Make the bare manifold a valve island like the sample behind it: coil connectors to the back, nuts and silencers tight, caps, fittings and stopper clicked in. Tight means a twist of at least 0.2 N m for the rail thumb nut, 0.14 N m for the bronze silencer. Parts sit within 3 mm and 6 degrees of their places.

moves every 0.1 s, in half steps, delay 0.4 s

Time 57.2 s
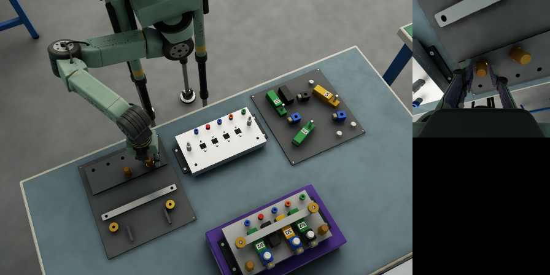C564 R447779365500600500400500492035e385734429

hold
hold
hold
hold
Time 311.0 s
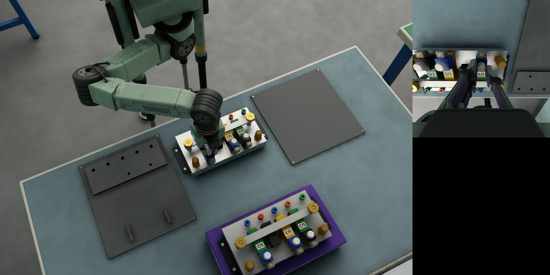C564 R494764367500600500410500457017e413725399

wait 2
R500510500
R500504500
R500500500
R500496500
hold
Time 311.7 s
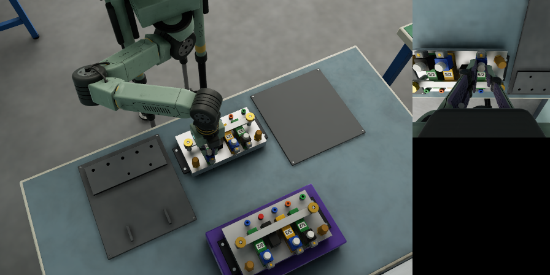C564 R494764367500600499410500457017e413726399

hold
hold
R500496500500500500510
R500496500500500500508
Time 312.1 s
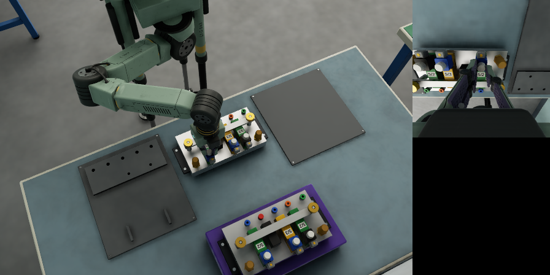C564 R494764367500600500410500457017e413725399

hold
hold
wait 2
R500486500
R500472500500500498500
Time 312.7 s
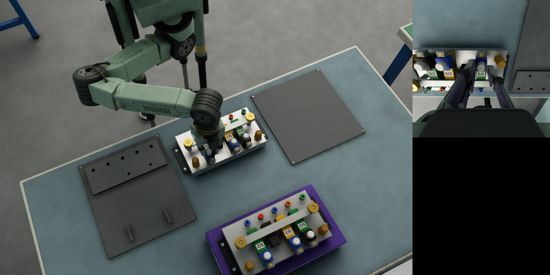C564 R494763367500600500410500457025e413725399

R500454500
R495442503500500500535
R477434516
R453432534e471470540
R424440553
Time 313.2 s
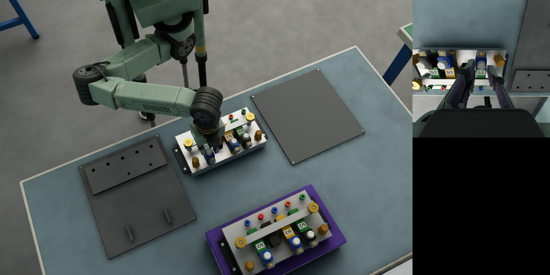C564 R494759367501600500410501457025e414723399

R405456568e428496575
R395472575e420492602
R393482577e421502608
R394492579e426506621
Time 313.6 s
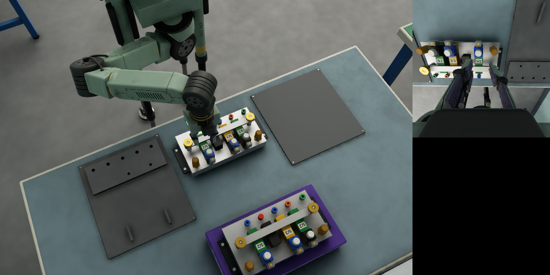C564 R485744374501600499410500457048e408718407

R399504574e437512622
R418514559e453508614
R444520540e471508583
R472518519e486508543
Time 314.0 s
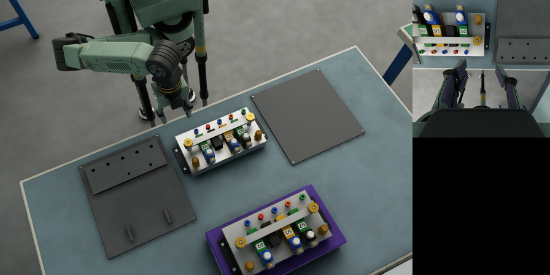C564 R465739388501600499410500457060e391718430

R491514506
hold
hold
hold
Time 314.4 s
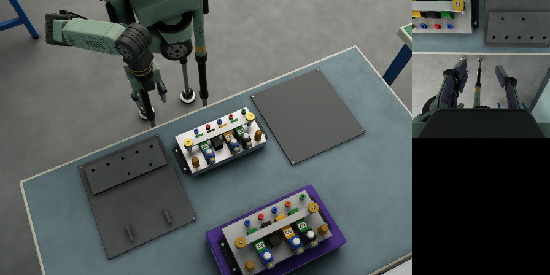C564 R450742399501600499410500457060e384721448

hold
hold
hold
hold
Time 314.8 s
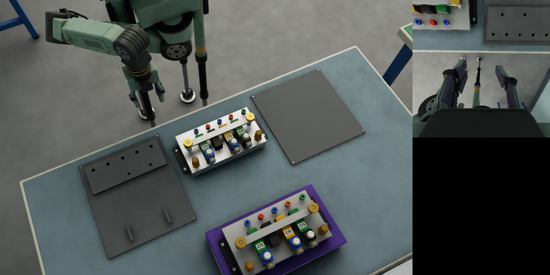C564 R449743399500600500410500457060e384721448

hold
hold
hold
hold
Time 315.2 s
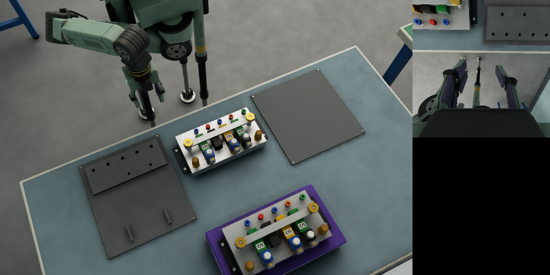C564 R449743399500600500410500457060e384721448

hold
hold
hold
hold
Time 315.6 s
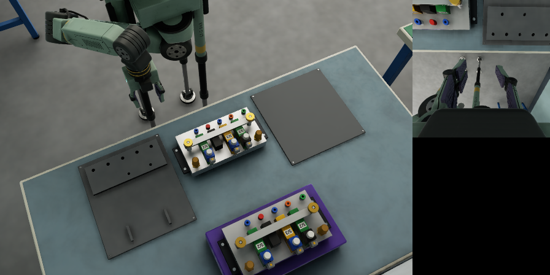C564 R449743399500600500410500457060e384721448

done
